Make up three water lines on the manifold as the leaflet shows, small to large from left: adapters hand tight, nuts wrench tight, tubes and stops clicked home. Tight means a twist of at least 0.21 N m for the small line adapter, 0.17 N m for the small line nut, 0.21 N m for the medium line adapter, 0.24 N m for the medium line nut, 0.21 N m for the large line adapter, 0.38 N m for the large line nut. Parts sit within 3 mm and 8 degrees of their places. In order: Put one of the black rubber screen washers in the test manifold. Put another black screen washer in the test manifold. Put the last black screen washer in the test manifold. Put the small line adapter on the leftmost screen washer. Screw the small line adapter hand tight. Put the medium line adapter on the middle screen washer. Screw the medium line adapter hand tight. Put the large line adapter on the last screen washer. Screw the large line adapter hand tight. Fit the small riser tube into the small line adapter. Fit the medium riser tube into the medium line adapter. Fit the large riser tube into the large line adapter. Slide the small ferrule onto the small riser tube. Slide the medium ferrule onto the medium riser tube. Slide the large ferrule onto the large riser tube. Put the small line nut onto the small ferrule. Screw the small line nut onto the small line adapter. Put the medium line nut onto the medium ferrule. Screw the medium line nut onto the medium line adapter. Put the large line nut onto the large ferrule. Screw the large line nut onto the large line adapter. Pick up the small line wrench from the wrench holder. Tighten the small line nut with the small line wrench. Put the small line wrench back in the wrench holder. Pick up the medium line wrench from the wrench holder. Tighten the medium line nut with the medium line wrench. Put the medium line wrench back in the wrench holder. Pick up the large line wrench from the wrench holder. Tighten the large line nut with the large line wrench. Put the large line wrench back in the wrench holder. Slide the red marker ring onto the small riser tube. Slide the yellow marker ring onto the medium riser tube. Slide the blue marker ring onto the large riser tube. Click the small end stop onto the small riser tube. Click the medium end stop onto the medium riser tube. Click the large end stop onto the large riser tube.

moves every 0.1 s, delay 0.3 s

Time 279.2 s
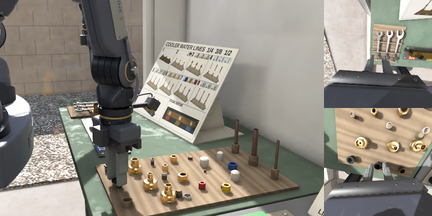C515 R478584412500600500564500424021e469450393 L433550580500600500536500407024e391447530

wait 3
R499500500
hold
hold
R500492500
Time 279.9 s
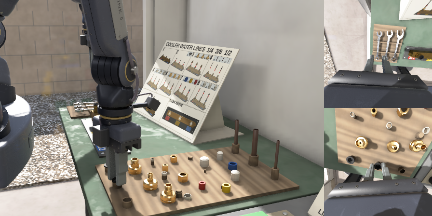C515 R478584412500600500564500423022e469450393 L433550580500600500536500407024e391447530

R500482500
R499467500
R498456502
R495456513
